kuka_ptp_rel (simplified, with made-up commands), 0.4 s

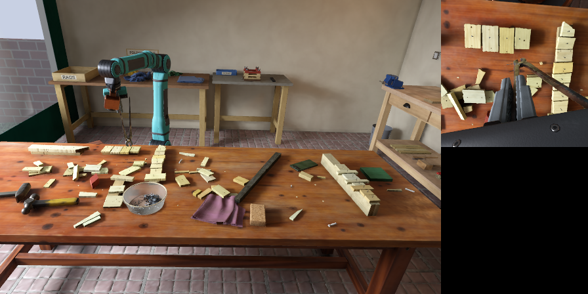R joints 16 -13 102 0 101 -32, 467 -115 1061, -18 4 -98, -28 96 9, 7. Base. Camera 1882 379 1543, -90 3 -44, 2 100 4

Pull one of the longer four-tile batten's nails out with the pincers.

PTP_REL {A1 2.14, A2 -1.70, A3 1.43, A4 3.73, A5 -0.90, A6 21.90}
GRIP(0.0)
